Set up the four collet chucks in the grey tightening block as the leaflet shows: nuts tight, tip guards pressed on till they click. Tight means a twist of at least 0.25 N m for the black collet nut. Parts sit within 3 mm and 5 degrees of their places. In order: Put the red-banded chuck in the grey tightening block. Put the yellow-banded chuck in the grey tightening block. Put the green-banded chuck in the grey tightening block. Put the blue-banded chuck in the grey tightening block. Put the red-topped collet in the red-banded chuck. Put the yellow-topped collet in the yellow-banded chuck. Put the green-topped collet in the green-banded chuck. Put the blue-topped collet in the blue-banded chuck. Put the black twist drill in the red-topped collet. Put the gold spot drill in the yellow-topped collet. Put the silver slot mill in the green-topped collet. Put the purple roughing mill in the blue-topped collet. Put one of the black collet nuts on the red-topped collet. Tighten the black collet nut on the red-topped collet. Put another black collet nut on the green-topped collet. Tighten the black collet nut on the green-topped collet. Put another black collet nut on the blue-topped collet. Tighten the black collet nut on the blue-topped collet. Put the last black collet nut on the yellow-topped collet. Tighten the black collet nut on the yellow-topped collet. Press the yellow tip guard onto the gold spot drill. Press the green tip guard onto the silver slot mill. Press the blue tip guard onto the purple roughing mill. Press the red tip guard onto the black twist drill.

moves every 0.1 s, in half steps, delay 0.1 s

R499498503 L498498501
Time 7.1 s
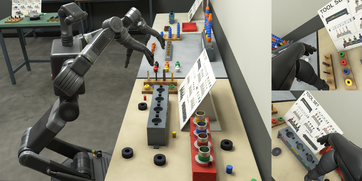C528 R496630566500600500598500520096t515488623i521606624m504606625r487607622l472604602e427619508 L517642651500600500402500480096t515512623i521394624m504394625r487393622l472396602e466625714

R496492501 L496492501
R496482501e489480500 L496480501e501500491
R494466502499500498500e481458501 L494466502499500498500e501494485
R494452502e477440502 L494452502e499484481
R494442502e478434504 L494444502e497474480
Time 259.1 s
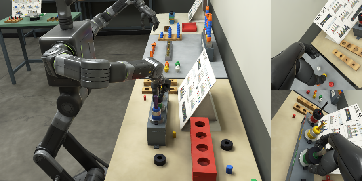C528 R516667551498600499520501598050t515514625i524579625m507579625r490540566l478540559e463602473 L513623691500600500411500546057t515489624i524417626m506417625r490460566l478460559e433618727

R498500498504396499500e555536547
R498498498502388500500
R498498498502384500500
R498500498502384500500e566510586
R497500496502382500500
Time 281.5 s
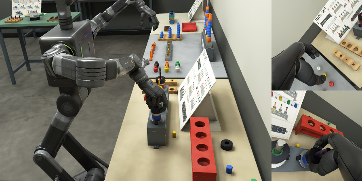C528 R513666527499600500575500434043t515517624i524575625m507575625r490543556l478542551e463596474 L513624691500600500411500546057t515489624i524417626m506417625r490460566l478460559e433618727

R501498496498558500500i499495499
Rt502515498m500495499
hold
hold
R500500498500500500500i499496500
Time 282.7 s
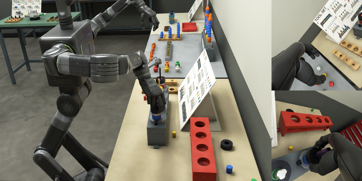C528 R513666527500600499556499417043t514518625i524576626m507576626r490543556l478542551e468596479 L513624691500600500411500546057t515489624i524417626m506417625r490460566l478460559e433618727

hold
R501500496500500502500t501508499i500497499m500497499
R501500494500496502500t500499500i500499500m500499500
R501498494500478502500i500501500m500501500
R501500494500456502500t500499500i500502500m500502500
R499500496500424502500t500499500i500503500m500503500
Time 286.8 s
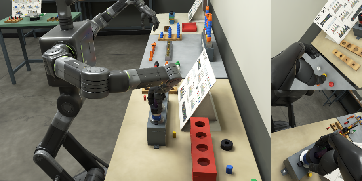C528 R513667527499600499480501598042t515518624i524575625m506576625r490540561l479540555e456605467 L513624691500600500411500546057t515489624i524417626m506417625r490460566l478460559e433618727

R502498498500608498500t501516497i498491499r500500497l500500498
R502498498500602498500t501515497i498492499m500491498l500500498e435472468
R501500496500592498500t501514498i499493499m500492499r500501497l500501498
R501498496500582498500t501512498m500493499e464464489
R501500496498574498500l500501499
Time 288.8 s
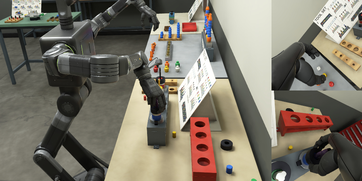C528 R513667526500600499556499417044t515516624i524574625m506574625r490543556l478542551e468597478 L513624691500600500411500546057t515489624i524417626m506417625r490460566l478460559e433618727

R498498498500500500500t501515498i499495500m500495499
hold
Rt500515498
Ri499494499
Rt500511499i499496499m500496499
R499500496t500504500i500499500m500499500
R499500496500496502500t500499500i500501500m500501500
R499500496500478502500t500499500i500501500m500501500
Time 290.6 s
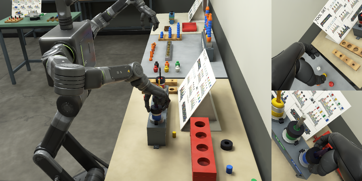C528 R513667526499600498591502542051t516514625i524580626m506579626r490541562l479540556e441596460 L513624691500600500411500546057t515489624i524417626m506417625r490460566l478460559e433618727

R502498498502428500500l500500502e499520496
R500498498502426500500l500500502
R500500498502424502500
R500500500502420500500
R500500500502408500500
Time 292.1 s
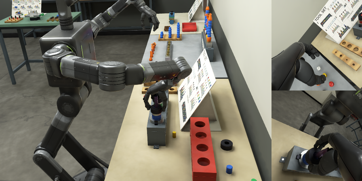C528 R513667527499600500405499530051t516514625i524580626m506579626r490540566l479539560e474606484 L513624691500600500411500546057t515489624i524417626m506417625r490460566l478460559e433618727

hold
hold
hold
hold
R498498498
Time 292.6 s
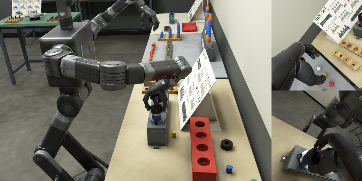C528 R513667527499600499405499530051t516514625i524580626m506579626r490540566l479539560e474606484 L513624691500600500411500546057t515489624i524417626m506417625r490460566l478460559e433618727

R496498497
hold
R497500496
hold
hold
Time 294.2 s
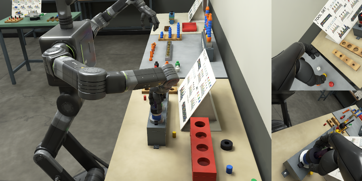C528 R513667527499600498491501600043t515518624i524575626m506575625r491540561l479540555e452604465 L513624691500600500411500546057t515489624i524417626m506417625r490460566l478460559e433618727

R500498498500602498500t502513498i499494499m500493499r500501497l500500498e438472470
R500498498500590498500t502512498i499495499m500494499l500501498
R500498498500580498500t502511499r499501498e466460490
R500498498500574498500r499501499l500501499
R500498498498572498500l500501499e485488496
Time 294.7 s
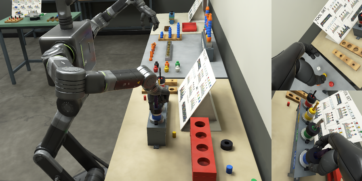C528 R513667527499600499565501576043t515517625i524575625m507575625r490541557l479541552e441597460 L513624691500600500411500546057t515489624i524417626m506417625r490460566l478460559e433618727

R500498498498574500500
R500500498500574500500t501511498r500502499
R500500498500576498500
R500498498500586498500
R502498498498596498500
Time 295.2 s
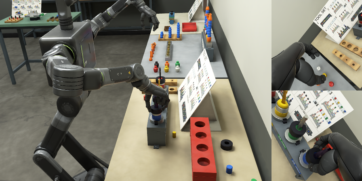C528 R513667527499600499597501523043t515517625i524575625m507576625r490543556l478542551e443598461 L513623691500600500411500546057t515489624i524417626m506417625r490460566l478460559e433618727

R502498498498606500500t501513498i499493499m499493498e580492544
R502498498500612500500
R501498496500618498500e599490574
R499498496498618498500
R499498496498588500500i499494499
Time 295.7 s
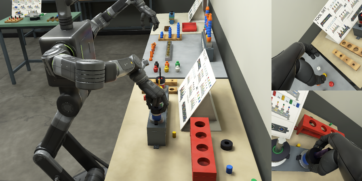C528 R513667527500600500577500436043t516517625i524574625m506575625r490543556l478542551e464597475 L513624691500600500411500546057t515489624i524417626m506417625r490460566l478460559e433618727

R499498496498544500500
hold
hold
hold
Rt501509499i500497500m500496499
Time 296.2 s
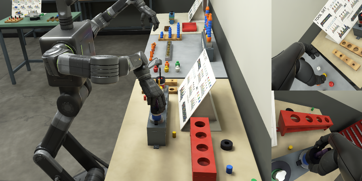C528 R513667526500600499556499417043t516517625i524574625m506575625r490543556l478542551e468597478 L513624691500600500411500546057t515489624i524417626m506417625r490460566l478460559e433618727

R499498496500496502500t500502500i500499500m500499500
R499498496500478502500t500499500i500501500m500501500
R500498498500454502500t500499500i500502500m500502500e470492472
R500500498502422502500t499499500i500502500m500503500
R500500498502400502500t499498500i500503500m500503500e421496436
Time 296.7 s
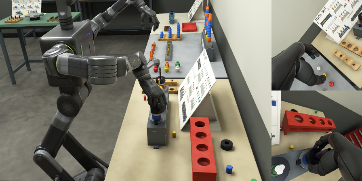C528 R513667527499600499572500430048t516514625i524576625m506576625r490543556l478542551e463597473 L513624691500600500411500546057t515489624i524417626m506417625r490460566l478460559e433618727

R498500498502386500500
R498498498502384500500
R498498500502394500500e422502458
R500498500502404500500t500501500i500501500m500501500r500499502l500500503e442488473
R500500500502412500500r500498506l501498505
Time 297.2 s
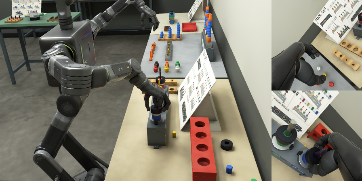C528 R513667526498600498599502514052t516512625i524578625m506579625r490543556l478542551e443597461 L513624691500600500411500546057t515489624i524417626m506417625r490460566l478460559e433618727

R500498500504420499500t499502500r500499504l501497504
R500498500504426501500r500499506l500498504
R502498498502428500500r500499505l500499504e497516496
R502498498502428500500r500498503l500500503
R500500498502426500500r500500502
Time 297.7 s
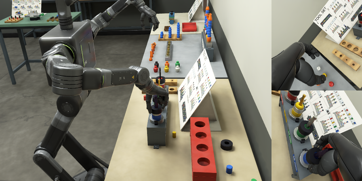C528 R513667527499600498570502572050t515514625i524579625m506580625r490540565l478539559e441599460 L513624691500600500411500546057t515489624i524417626m506417625r490460566l478460559e433619727

R500498500502422500500r500500501
R500498500502408502500
R500498500502394502500
R500500500502386502500e581516546
R498500500502382500500
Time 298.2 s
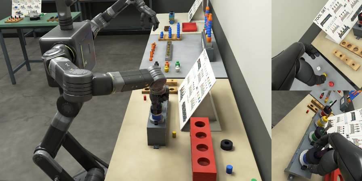C528 R513667527499600499491501600050t515514625i524579625m506580625r490540566l478539559e454605466 L513623691500600500411500546057t515489624i524417626m506417625r490460566l478460559e433618727

R498498500500382500500e585502563
R498500498500382502500
R499500496498382502500e574496573
R499500496498388502500
R499498496498424500500
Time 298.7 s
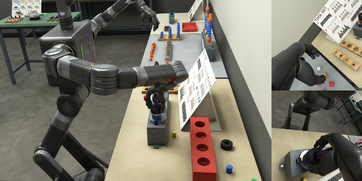C528 R513667527499600500411499546050t515514625i524579625m506580625r490540566l478539559e472605482 L513624691500600500411500546057t515489624i524417626m506417625r490460566l478460559e433619727

R497498496498466500500
hold
hold
hold
R500498500t500505500i500495500m501495500
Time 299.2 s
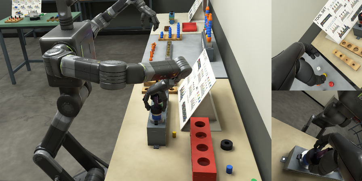C528 R513667526499600499406499533051t515514625i524579625m506580625r490540566l478539559e474605484 L513623691500600500411500546057t515489624i524417626m506417625r490460566l478460559e433618727

R500498500500504498500
R500498500500522498500t500501500i500499500m501500500
R498498498500546500500t500509499i499498500m500498499r500500499
R498500498500576500500t501518497i499493499m499493498r500500497l501500497e462500459
R498500498500600498500t502526494i499488498m499489497
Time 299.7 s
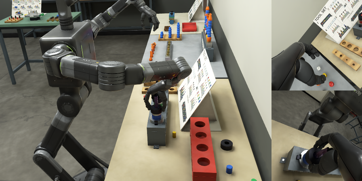C528 R513667527499600499414500552045t514517625i524576626m507577625r490540565l478539559e470606480 L513624691500600500411500546057t515489624i524417626m506417625r490460566l478460559e433618727

R498498498500614498500t503523495i499489498r500500497e429494433
R498498498500616498500i499488498m500488497r500500497l501501498
R500498498500616498500t502519496i499489498m500490498l501501498e417488440
R500498498500616498500t502517496i499490498r500500497l500500498
R500498498500608498500t501516497i499492499m499492499l500500498
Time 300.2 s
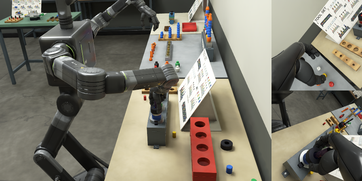C528 R513667527499600498493502600043t515518625i524575625m507576625r490540561l479540555e451604465 L513624691500600500411500546057t515489624i524417626m506417625r490460566l478460559e433619727

R500498498500598498500t501515498m499493499r500501497l500500498e440468472
R502500498500588498500t502514498i499493499l500501498
R502500498500580498500t502513498i499493499m500494499
R500500498500574498500t501512498i499494499r499501499l500501499
R500500498500572500500t500510498i499495499m500495499l500501499e488488498
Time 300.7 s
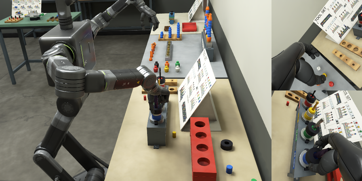C528 R513667527499600499566501575043t515517625i524575625m506575625r490541557l479541552e441597460 L513623691500600500411500546057t515489624i524417626m506417625r490460566l478460559e433618727

R500500498500572500500r500501499
R500500498498574500500r500501499
R502498498498576500500t502514498i499493499m500494498r500502499
R502498498500586500500t502516498i499492499m500492498
R502498498500596498500t502516497
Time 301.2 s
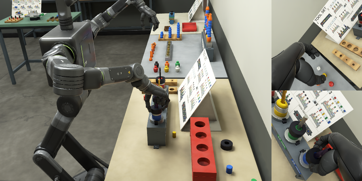C528 R513667527499600499597502523043t515517624i524575625m507576625r490543556l478542551e444597462 L513623691500600500411500546057t515489624i524417626m506417625r490460566l478460559e433618727

R502498498498606498500
R501498496498612498500t501515498e592490558
R501498496498616500500
R501498496498618500500t501514498i499493499m500494499e593494576
R500498498498586500500t501514498i499495499m500495499
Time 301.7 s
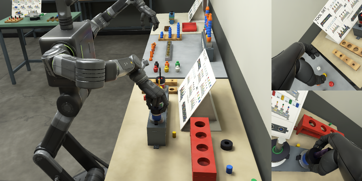C528 R513667526499600500577500436043t515517625i524574625m507575625r490543556l478542551e464596475 L513623691500600500411500546057t515489624i524417626m506417625r490460566l478460559e433618727

R500498498498542500500t502513498
R499498496500512500500t503512498
Ri499496499m500496498
hold
Rt501508499i499497499m500498499
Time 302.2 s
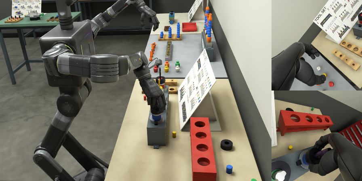C528 R513667526500600499556499417044t515516625i524574625m507575625r490543556l478542551e468597479 L513623691500600500411500546057t515489624i524417626m506417625r490460566l478460559e433618727

Rt500502500i500499500m500499500
R502498498500492500500t499499500i500501500m500501501
R500498498500474500500t500499500m500502500
R500500498502448502500t500499500i500502500m500502500
R499500496502418502500t500498500i500503500m500503500e439492450
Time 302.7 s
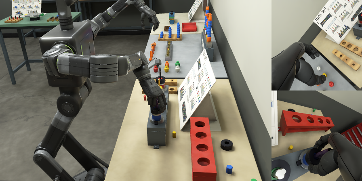C528 R513667527499600499565499424047t515514625i524575625m507577625r490543556l478542551e465597476 L513624691500600500411500546057t515489624i524417626m506417625r490460566l478460559e433618727

R499500496502396502500
R498498498502386500500t499499500
R496498501502386500500t500499500e410508445
R498498500502394500500t500501500i500501500m500501500r500499501l500500501
R500498500502406500500r500498503l501498503e449488479
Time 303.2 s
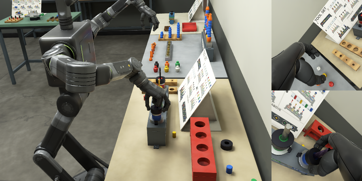C528 R513667526498600498600502501052t515512625i524578625m507579625r490543556l478542551e445597462 L513623691500600500411500546057t515489624i524417626m506417625r490460566l478460559e433618727

R500500500502416500500t500502500r500497504l501498505
R502498500502424500500r500499506l500499503
R502498498502430500500m499500500l500500502
R502498498502430500500r500500502l500500502e499528494
R500500498502426502500r500500502e507550495
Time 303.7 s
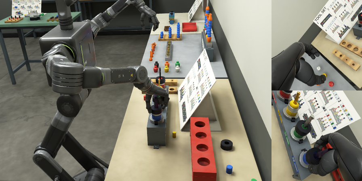C528 R513667527499600498573502568051t515514625i524579625m506580625r490541563l478540556e441597460 L513623691500600500411500546057t515489624i524417626m506417625r490460566l478460559e433618727

R500500498502424502500r500500502l500500502e514556498
R500500498502418500500r500500502e529550508
R500498500502404500500r500500502l500500502
R498498500502392502500
R498498500502386502500
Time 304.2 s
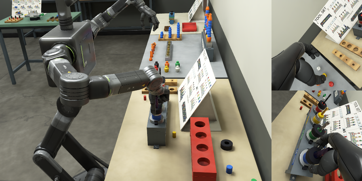C528 R513667526499600499516501599051t515514625i524579625m506580625r490541566l478540559e450608464 L513623691500600500411500546057t515489624i524417626m506417625r490460566l478460559e433618727

R500500500502384502500e588510559
R500500500500382500500l501499500
R498500498500380500500e586494573
R498498498498382500500e572486571
R499498496498382500500
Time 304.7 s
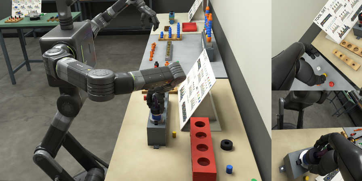C528 R513667527499600500419499559051t515514625i524579625m506580625r490541566l479539559e470608479 L513623691500600500411500546057t515489624i524417626m506417625r490460566l478460559e433618727

R499500496498384500500e555482563
R499500496498382500500e544468561
R499498494498384500500e533448554
R499496494498392500500e522450542
R497498494498430500500
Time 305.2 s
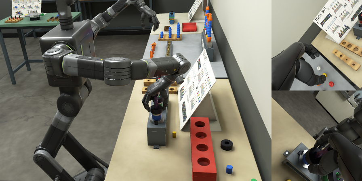C528 R513667527499600500403499475051t515514625i524579625m506580625r490541566l479539559e479600492 L513624691500600500411500546057t515489624i524417626m506417625r490460566l478460559e433618727

hold
hold
hold
Rt500501500m500499500
R500500500t500505500i500495501m500495500
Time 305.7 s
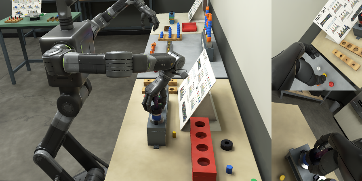C528 R513667526499600499411499455051t515514625i524579625m506580625r490541566l479539559e480599493 L513623691500600500411500546057t515489624i524417626m506417625r490460566l478460559e433618727

R500500500500504500500
R500500498500522500500t500505500i500495500m500495500
R500500498500546498500t500507499m500497499
R498500498500576498500t502522495i498489498m500490497r500500498l500501498e489512479
R498500498500600498500t504536489i498482495m500483494r500500497l501500497
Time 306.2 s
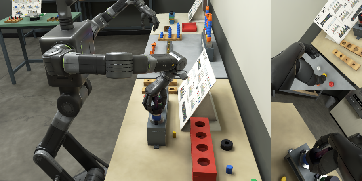C528 R513667527499600499403499474044t514517625i524576626m506576625r490541566l479539559e479601491 L513624691500600500411500546057t515489624i524417626m506417625r490460566l478460559e433618727

R498498498500614500500t505539487i497479495m500481494l501500497e470506456
R498498498500618498500t505539486i497478494m500480493r500500497l501500497
R498498498500618498500r500500497e447500436
R500498498500618498500t505538487r500500497l500500498
R500498500500618498500t505536488i498479495m499481494r500500497l500500498e428496431
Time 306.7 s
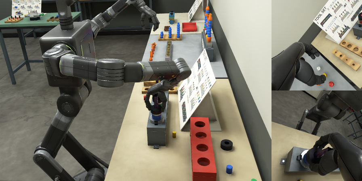C528 R513667527499600499424500565041t514519624i524575625m507575625r490540561l479539555e468602477 L513624691500600500411500546057t515489624i524417626m506417625r490460566l478460559e433619727

R500498500500618498500t505534490i498481496m499483495l500500498
R500500498500616498500t504532491i498482496m499484496r500501497l500501498e417488438
R500500498500612498500t503525494i498485497m500488497
R502498500500596498500l500501499
R502498498500576498500t503526493i497485497r499501499l500501499e450478476
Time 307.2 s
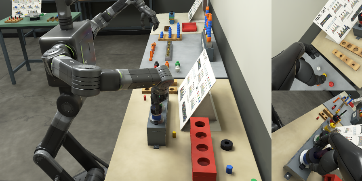C528 R513667527498600499512501599042t515518625i525575625m506575625r491541557l479540552e449600464 L513623691500600500411500546057t515489624i524417626m506417625r490460566l478460559e433618727

R502500498500566498500i497486497
R502500498500562498500
R502500498500562498500t503530491i498484496m500487496r500501499l500501500e472494488
R502500498498560500500t503532491i498483496m499486496e478502489
R502500498498562500500t503533490r500501499
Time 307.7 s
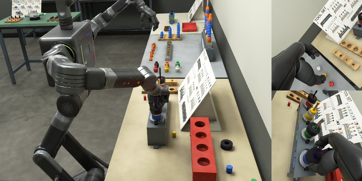C528 R513668527499600499562501578042t515518624i524574625m506574625r490542556l478542551e441597460 L513623691500600500411500546057t515489624i524417626m506417625r490460566l478460559e433618727

R502500498498562500500t503525494i498487497m500489497e491502495
R502500498500562500500t503523495i498488498m500491498
R502500498500562500500
R501500496500562500500t504527494i498487498m500489497
R501500496498564500500t506529492i497485497m500487496
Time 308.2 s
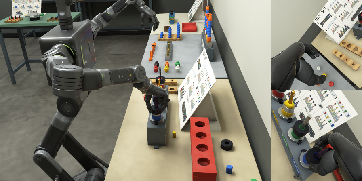C528 R513668527499600499594501533042t512518624i525574625m506574625r490543556l478542551e441598460 L513623691500600500411500546057t515489624i524417626m506417625r490460566l478460559e433618727

R502498498498564498500t508531491i497484496m500486495
R504498497500562498500
R500500498500492500500
R500500498500470502500t512531492
hold
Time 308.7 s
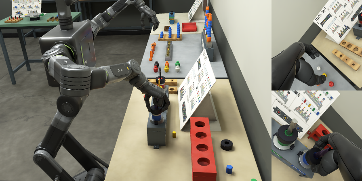C528 R513668526499600499599501512041t512518624i524574625m506573625r490543556l478542551e443599461 L513624691500600500411500546057t515489624i524417626m506417625r490460566l478460559e433618727

hold
hold
R500498502500530500500t507532491m499488496e519496510
R500498502500554500500t508536489i498481496m499486496
R500498500500546498500t509536488m499485495
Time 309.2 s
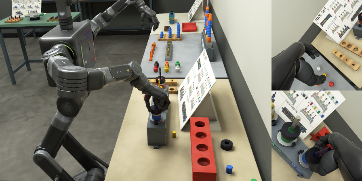C528 R513668526499600499600501504041t511518624i524574625m506574625r490543556l478542551e447598463 L513623691500600500411500546057t515489624i524417626m506417625r490460566l478460559e433618727

R500498498500524498500t513536489
Rt516535489
Rt517533490i496484496m499485495
Rt517532491m499486496
Rt509516497i498492498m500493498
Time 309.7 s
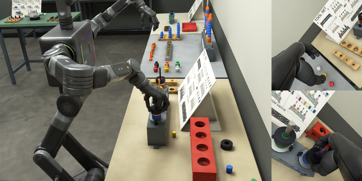C528 R513668526499600499600500490041t510518624i525573625m506574625r490543556l478542551e448599463 L513623691500600500411500546057t515489624i524417626m506417625r490460566l478460559e433618727

Rt499500500i501500500m501500500
R500494500t499499500m500501500
R500486500t500499500i500501500m500501500
R500476498t500499500i499502500m500502500
R500470498t500498500i500503500m500503500e494480499
